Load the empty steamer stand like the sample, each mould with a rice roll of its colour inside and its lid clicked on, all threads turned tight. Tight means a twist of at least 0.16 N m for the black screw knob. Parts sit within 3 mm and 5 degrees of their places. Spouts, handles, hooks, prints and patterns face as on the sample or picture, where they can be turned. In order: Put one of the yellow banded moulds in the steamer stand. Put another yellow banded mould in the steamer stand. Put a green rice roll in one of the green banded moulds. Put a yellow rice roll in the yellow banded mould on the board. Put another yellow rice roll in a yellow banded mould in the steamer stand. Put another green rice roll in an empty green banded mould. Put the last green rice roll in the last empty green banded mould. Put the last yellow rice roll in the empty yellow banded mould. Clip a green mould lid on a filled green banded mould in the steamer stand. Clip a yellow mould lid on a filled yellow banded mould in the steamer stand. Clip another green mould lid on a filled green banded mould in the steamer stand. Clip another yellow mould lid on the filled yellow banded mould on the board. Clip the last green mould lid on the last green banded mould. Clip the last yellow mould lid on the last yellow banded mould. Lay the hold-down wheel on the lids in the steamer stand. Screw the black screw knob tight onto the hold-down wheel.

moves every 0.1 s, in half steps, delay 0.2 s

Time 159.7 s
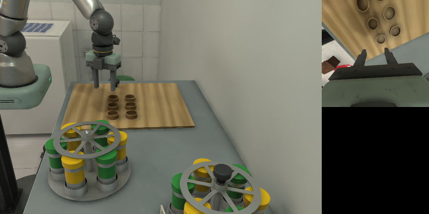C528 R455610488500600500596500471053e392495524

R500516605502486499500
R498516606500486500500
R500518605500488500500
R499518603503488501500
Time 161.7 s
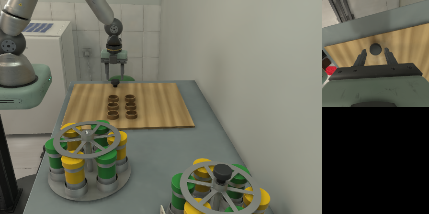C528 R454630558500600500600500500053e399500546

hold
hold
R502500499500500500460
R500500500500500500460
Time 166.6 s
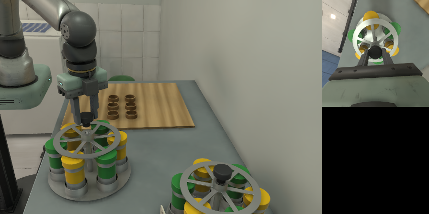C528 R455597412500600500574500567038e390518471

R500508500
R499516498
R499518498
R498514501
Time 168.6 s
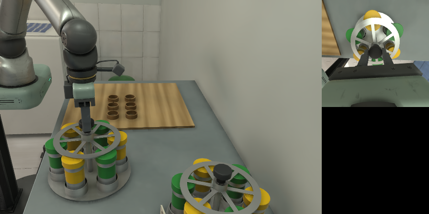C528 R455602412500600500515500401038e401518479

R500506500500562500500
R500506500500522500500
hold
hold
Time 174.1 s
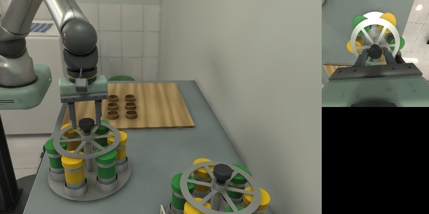C528 R456602412499600500406499466050e409519485

R500500500500392500500
R500500500500392500500
R500498500500392500500
R500500500500392500500
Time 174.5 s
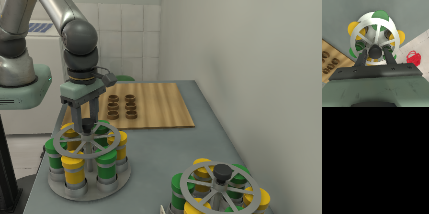C528 R456602412499600500461499408050e404518482

R500500500500392500500
R500500500500394500500
R500500500500394500500
R500500500500392500500
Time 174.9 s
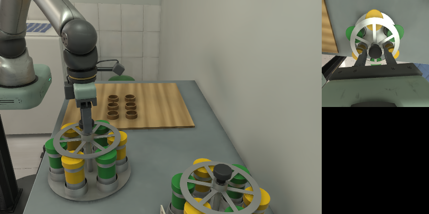C528 R456602412500600499542499409050e400517478

R500502500500392500500
R500502500500392500500
R500500500500392500500
R500500500500394500500
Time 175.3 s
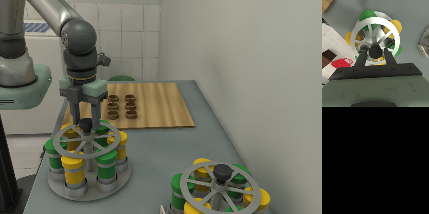C528 R455602412500600499595500470050e395518475

R500500500500396500500
R500500500500412500500
R501500502500434500500
R501500502500464500500
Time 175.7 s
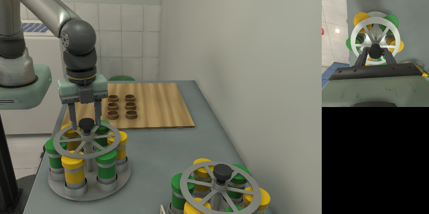C528 R455602411501600499588500548050e391519471

R500500500500488500500
hold
R500500500500502500460
R500500500500502500460
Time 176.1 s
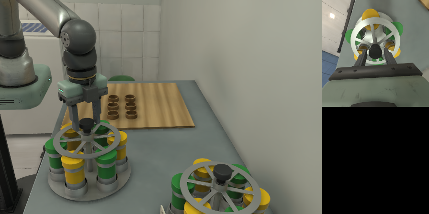C528 R456602412501600499574500567050e390519470

R500500500500500500490
R500500500500500500490
R500500500500500500490
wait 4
R500500500500528500500
R500500500500558500500
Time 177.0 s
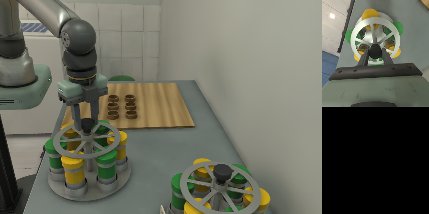C528 R456602412501600499574500567038e390519470

R500500500500580500500
R500500500500598500500
R500500500500606500500
R500500500500608500500
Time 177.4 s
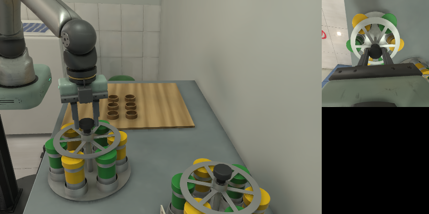C528 R456602412500600499597500524038e392518472

R500500500500608500500
R500500500500608500500
R500500500500608500500
R500500500500608500500
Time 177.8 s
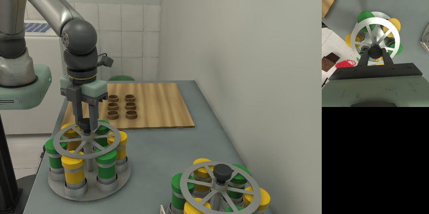C528 R456602412500600499583500444038e396518475

R500500500500606500500
R500500500500606500500
R500500500500608500500
R500500500500600500500
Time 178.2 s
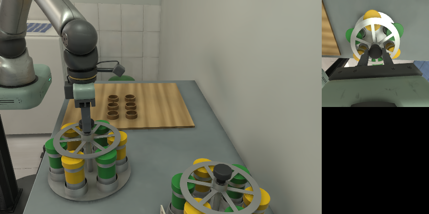C528 R456602412499600500515500401038e401518479

R500500500500562500500
R500500500500522500500
hold
hold
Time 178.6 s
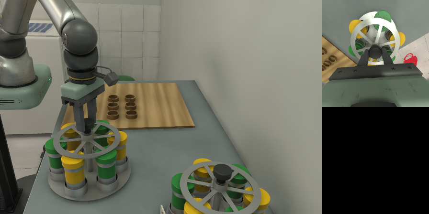C528 R456602412499600500458500409038e404518482

R500500500500546500500
R500500500500592500500
R500500500500606500500
R500500500500606500500
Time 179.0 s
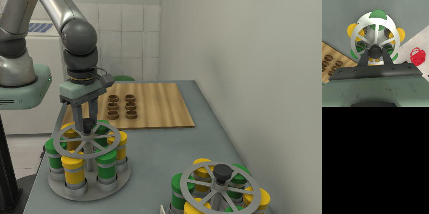C528 R456602412499600500436500423038e405518482

R500500500500606500500
R500500500500608500500
R500500500501608502500
R500500500500608500500
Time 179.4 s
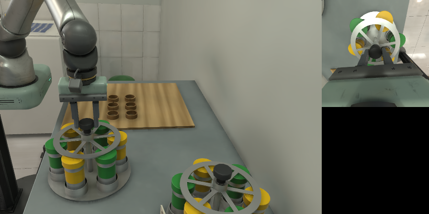C528 R456602412500600501400500495038e409519485

R500500500500608500500
R500500500501608502500
R500500500500608500500
R500500500500606500500
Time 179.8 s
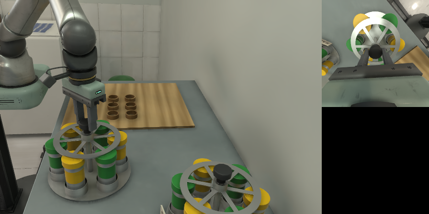C528 R456602412501600501422500563038e414521489

R500500500500606500500
R500500500500608500500
R500500500500608500500
R500500500500604500500
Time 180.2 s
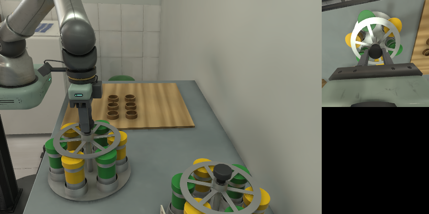C528 R456602412501600500504500600038e418523492

R500500500500588500500
R500500500500568500500
R500500500500538500500
hold
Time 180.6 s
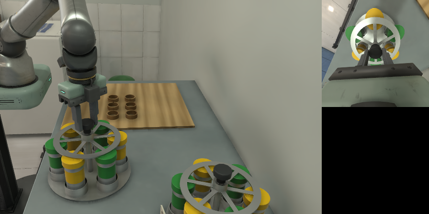C528 R456602412501600499569500572038e423526495

hold
R500500500500500500512
R500500500500496500500
R500500500500472500500
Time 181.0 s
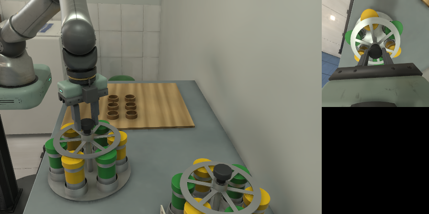C528 R456602412501600499577500564040e424527495

R500500500500446500500
R500500500500420500500
R498500501502402499500
R500500500502394499500
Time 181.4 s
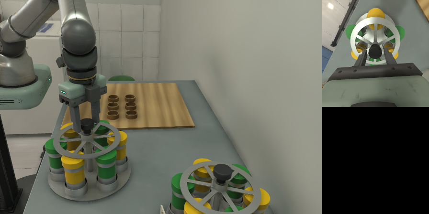C528 R456602412501600499561500579050e422526495

R499500498500392500500
R500500500500392500500
R498500501500392500500
R500500500500392500500
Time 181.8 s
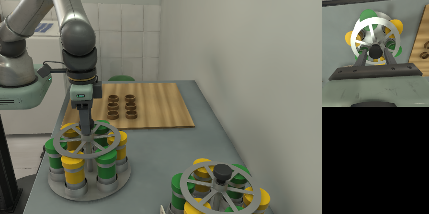C528 R456602412501600501486499599050e418523491

R500498500500394500500
R500500500500394500500
R500500500500392500500
R500500500502392499500
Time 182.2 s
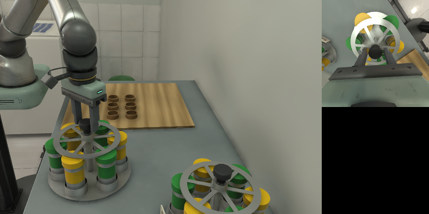C528 R455602412500600501412499548050e413521488

R500500500502400499500
R500500500500440500500
R501500502500480500500
hold
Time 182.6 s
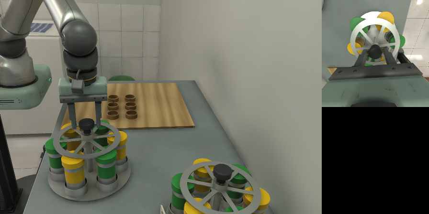C528 R456602412499600501403500474050e409520484

hold
R499500498500456500500
R499500498500408500500
R500500500500394500500
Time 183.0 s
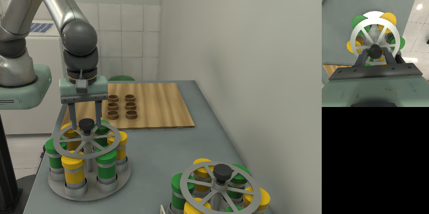C528 R456602412499600501406500466050e408519484

R500500500500392500500
R500500500500392500500
R500500500500392500500
R500498500500394500500
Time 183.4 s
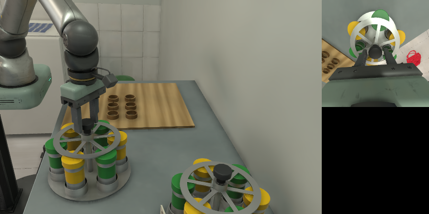C528 R455602412499600500461500408050e404519481

R500498500500394500500
R500500500500392500500
R500502500500392500500
R500502500500394500500
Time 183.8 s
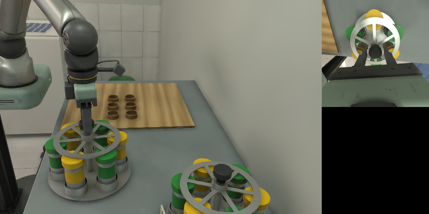C528 R455602412499600499532500405050e400518478

R500500500500392500500
R500500500500392500500
R500500500500392500500
R500500500500394500500
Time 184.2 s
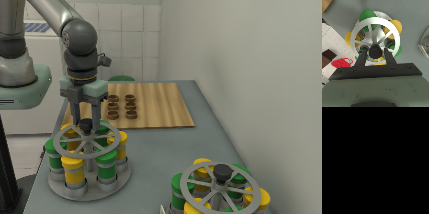C528 R455602412500600499595500470050e395518475

R500500500500396500500
R500500500500412500500
R500500500502434499500
R500500500502464499500
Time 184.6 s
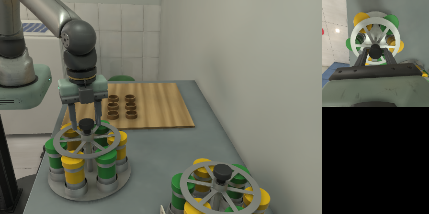C528 R456602412501600499588500548050e391518471

R500500500500488500500
hold
R500500500500502500460
R500500500500502500460
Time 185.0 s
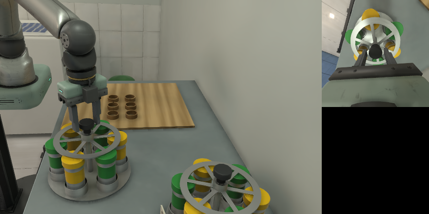C528 R456602412501600500574500567050e389519469

R500500500500500500460
R500500500500500500490
R500500500500500500490
R500500500500500500490
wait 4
R500500500500526500500
R500500500500556500500
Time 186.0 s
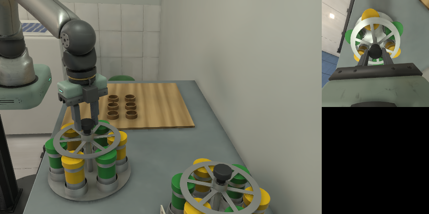C528 R456602412501600499574500567038e389519469

R500500500500582500500
R500500500500600500500
R500500500500606500500
R500500500500608500500
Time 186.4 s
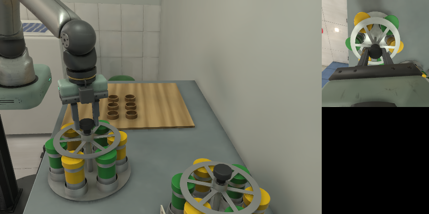C528 R456602412501600499594500533038e391518471

R500500500500608500500
R500500500500608500500
R500500500500608500500
R500500500500608500500
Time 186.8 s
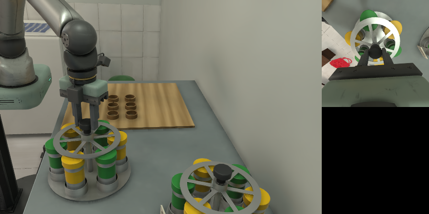C528 R456602412500600499588500453038e396518475

R500500500500606500500
R498500501500608500500
R498500501500608500500
R498500501500600500500
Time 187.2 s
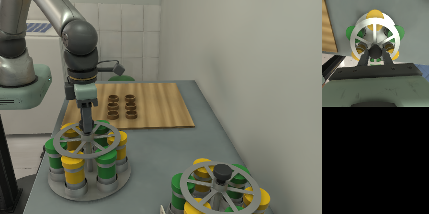C528 R456602412499600499525500403038e401518479

R498500501500562500500
hold
hold
R498500501501500502500
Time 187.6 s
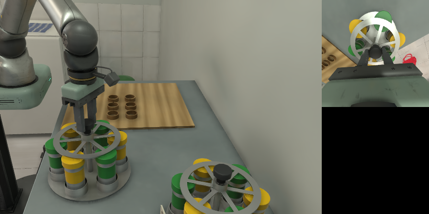C528 R456602412499600500458500409038e404518481

hold
hold
R498500501500546500500
R498500501500592500500
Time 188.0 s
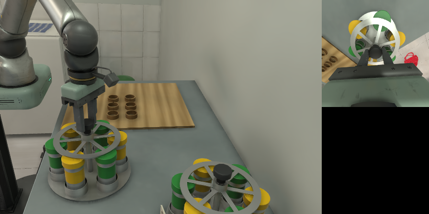C528 R456602412499600500457500410038e404518481

R498500501501606502500
R498500501501608502500
R498500501500608500500
R500500500500608500500
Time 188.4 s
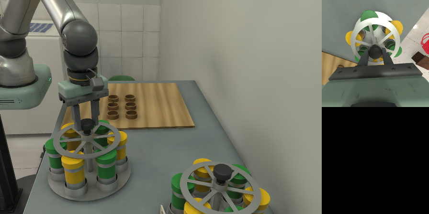C528 R456602412499600501416500446038e407519483

R500500500500608500500
R500500500500608500500
R500500500500608500500
R500500500500608500500
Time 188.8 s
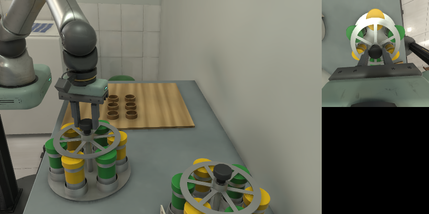C528 R456602412500600501403500526038e412520487

R500500500500606500500
R500500500500606500500
R500500500500608500500
R500500500500608500500
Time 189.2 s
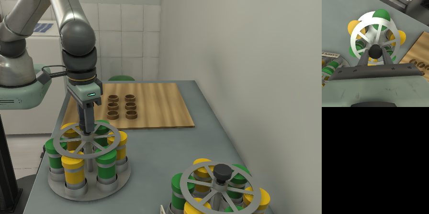C528 R456602412501600501454500589038e416522490

R500500500500608500500
R500500500500604500500
R500500500500588500500
R500500500500568500500
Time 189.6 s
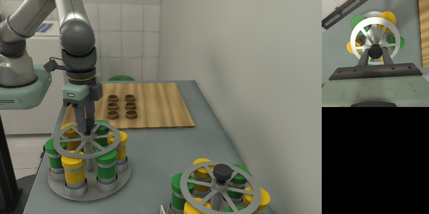C528 R456602412501600500535500594038e420525493

R500500500500536500500
R500500500500510500500
hold
hold
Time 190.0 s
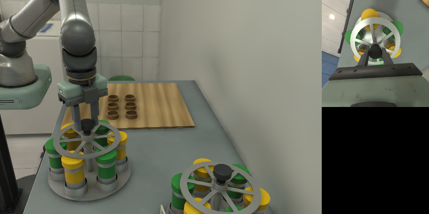C528 R456602412501600499576500565038e423527495

R500500500500500500512
R500500500500496500500
R500500500500474500500
R500500500500446500500
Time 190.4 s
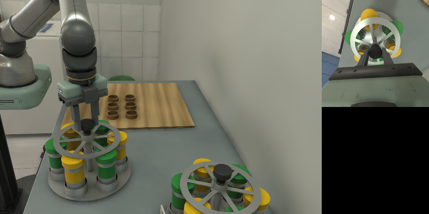C528 R456602412501600499577500564050e423527495

R500500500500420500500
R500500500500402500500
R500500500502394499500
R498500501502392499500
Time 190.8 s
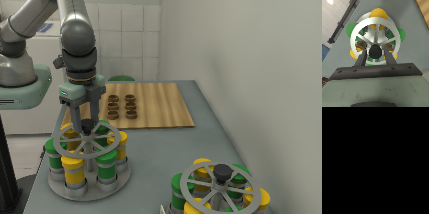C528 R456603412501600500547500588050e421525494

R498500501500392500500
R500500500500392500500
R500500500500392500500
R500498500500392500500
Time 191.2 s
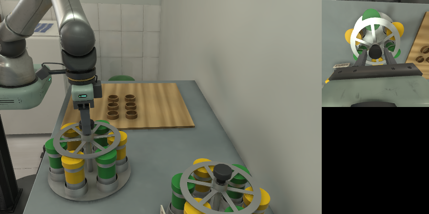C528 R455602412501600501466499594050e416522490

R500498500500392500500
R500502500500394500500
R500500500502394499500
R500500500502400499500
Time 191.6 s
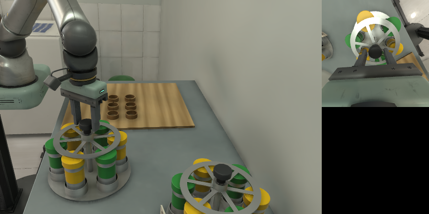C528 R455602412500600501408499538050e412521487

R499500498500438500500
hold
R501500502500498500500
hold
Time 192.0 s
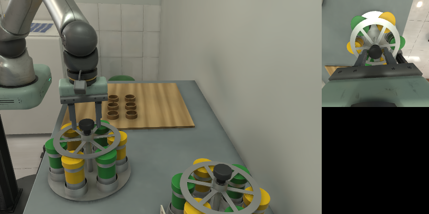C528 R455602412499600501404499472050e408520484

R500500500500492500500
R499500498500454500500
R497500499500414500500
R498500501500396500500
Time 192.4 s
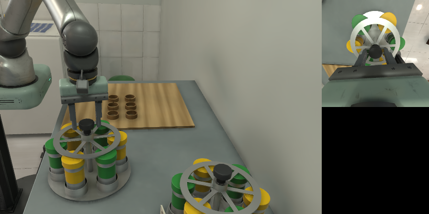C528 R455602412499600501405499468050e408519484

R500500500500394500500
R502500499500392500500
R500500500500392500500
R500500500500392500500
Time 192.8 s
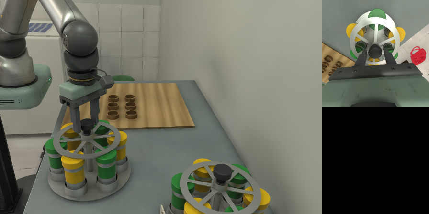C528 R455603412498600500451499413050e404518481

R500500500500392500500
R499500498500394500500
R500500500500394500500
R500500500500392500500
